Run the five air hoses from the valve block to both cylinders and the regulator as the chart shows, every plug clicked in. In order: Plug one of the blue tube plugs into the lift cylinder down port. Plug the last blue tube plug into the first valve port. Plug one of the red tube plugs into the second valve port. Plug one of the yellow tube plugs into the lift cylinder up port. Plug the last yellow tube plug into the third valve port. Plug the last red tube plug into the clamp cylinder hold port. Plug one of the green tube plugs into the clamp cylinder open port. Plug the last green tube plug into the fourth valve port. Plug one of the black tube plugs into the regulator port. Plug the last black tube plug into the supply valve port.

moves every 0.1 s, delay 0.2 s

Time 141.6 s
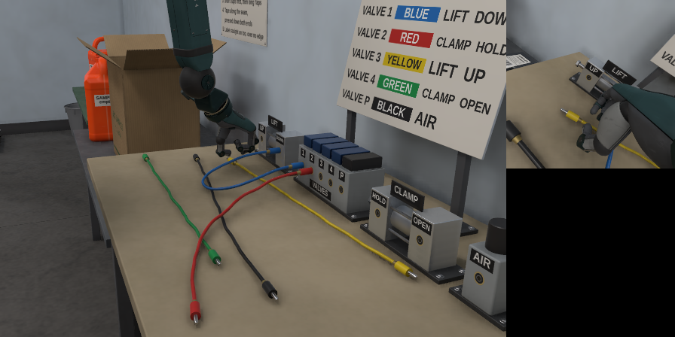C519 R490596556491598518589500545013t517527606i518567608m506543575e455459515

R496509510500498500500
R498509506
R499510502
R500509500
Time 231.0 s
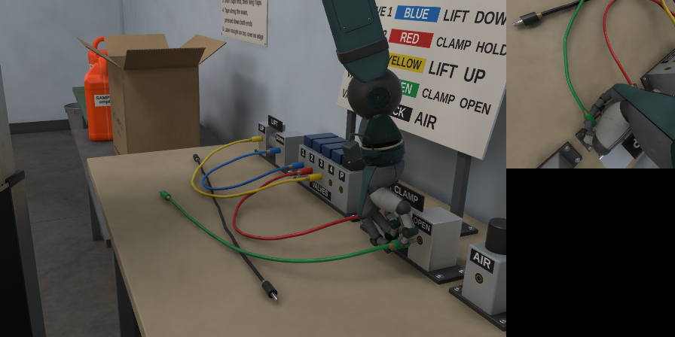C519 R558591427548572449468568566002t519534606i519558607m506545562e505455439

R503500501
R504499501
R503500501
R502500501
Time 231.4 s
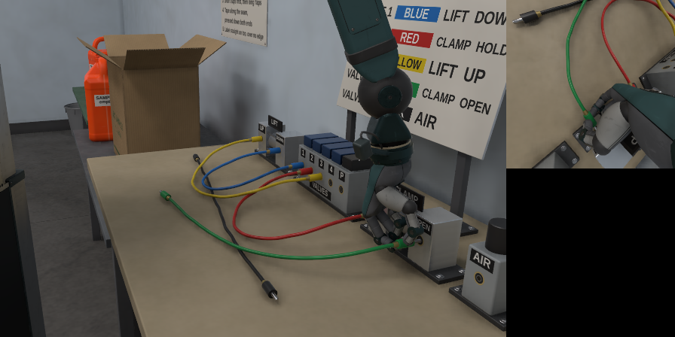C519 R560591428547572449467568566002t519534606i519558607m506545562e505456439

Rt500510496m500500501
Rt500512494i502489493
Rt501514493i503487492
Rt501515492i503485491
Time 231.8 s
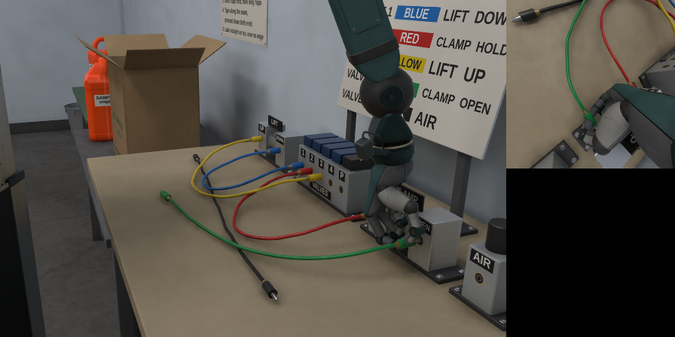C519 R560591428547572449467568566002t519534606i519558607m506545562e505456440

Rt501517490i503484489
Rt501519489i504482488
hold
Rt501516491i503484489
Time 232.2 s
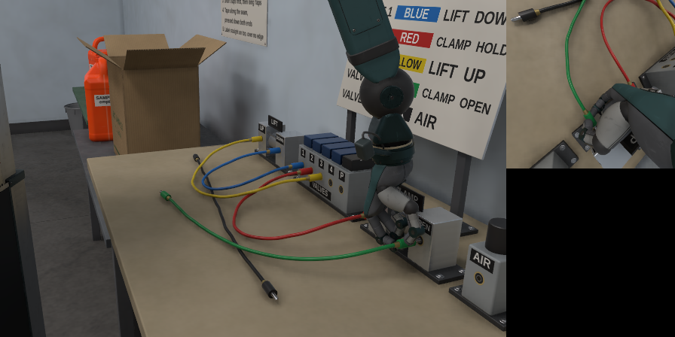C519 R561591428547572449467568566001t519535606i519558607m506545563e505456440

Rt502518489i504482487
Rt501518489
R502499500
R503499501
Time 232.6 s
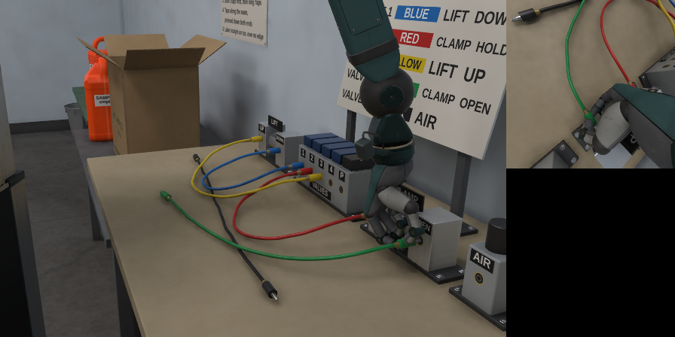C519 R560591428547572449467568566001t519535606i518558607m506545563e505456440

R504499501
R506499502500499500500
R508499502
R506499501
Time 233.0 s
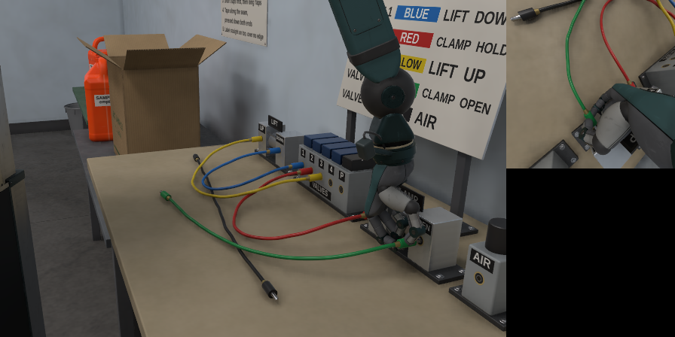C519 R561591428547572449467568566001t519536605i518558607m506545563e505457440

Rt500514493i503486491
R501499500t500505498i501494497
R499500500t500499500i500501500
Rt500496502i500503500
